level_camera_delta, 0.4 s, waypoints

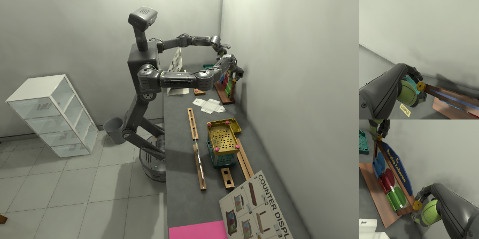R 330 720 1120, -1 100 0, 80 1 60, 34, tips 15 22 124, 24 71 126, 6 71 125, -10 40 66, -21 39 59. L 296 716 1417, 0 100 -1, -62 0 -79, 33, tips 15 -23 124, 24 -71 125, 6 -71 125, -9 -40 66, -21 -39 59. Base. Camera 925, -6 69 72, 100 8 0

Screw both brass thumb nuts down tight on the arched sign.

R500500500500500500489t501507500i500492500m500495500r500500500l500500500 L500500500500500500492t500495500i499504500m500505500r500500500l500500500 B500500500
